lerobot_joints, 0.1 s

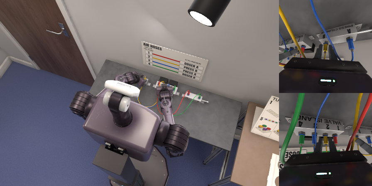R joints 2 4 -30 77 4 -31 7, 552 -16 73, 68 26 -68, -36 93 0, 20. L joints 6 18 -21 82 -24 -41 25, 551 137 73, 52 -24 -82, 42 91 -1, 21. Torso joints 911. Base. Camera -203 -240 1642, 37 21 -90, 38 -92 -6
{"right_j1.pos": 2.5, "right_j2.pos": 3.5, "right_j3.pos": -30.1, "right_j4.pos": 77.2, "right_j5.pos": 4.3, "right_j6.pos": -30.8, "right_j7.pos": 7.2, "right_grip.pos": 19, "left_j1.pos": 5.9, "left_j2.pos": 18.2, "left_j3.pos": -21.3, "left_j4.pos": 81.9, "left_j5.pos": -24.3, "left_j6.pos": -41.2, "left_j7.pos": 24.5, "left_grip.pos": 19, "t1.pos": 911.4, "forward.pos": 0.0, "left.pos": 0.0, "turn_left.pos": 0.0}

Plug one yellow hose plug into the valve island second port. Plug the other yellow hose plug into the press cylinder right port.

{"right_j1.pos": 1.0, "right_j2.pos": 4.4, "right_j3.pos": -30.0, "right_j4.pos": 80.0, "right_j5.pos": 4.4, "right_j6.pos": -32.0, "right_j7.pos": 7.1, "right_grip.pos": 25, "left_j1.pos": 4.6, "left_j2.pos": 18.8, "left_j3.pos": -20.6, "left_j4.pos": 84.1, "left_j5.pos": -25.2, "left_j6.pos": -42.1, "left_j7.pos": 25.2, "left_grip.pos": 25, "t1.pos": 911.4, "forward.pos": 0.0, "left.pos": 0.0, "turn_left.pos": 0.0}
